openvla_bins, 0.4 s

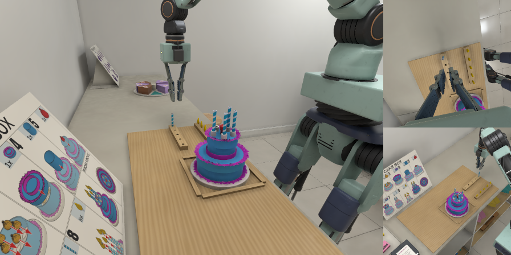R -57 -119 818, -1 91 40, 95 -11 28, 13. Base. Camera 383, 2 -91 -40

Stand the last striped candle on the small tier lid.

116 166 164 128 128 128 25 128 128 128
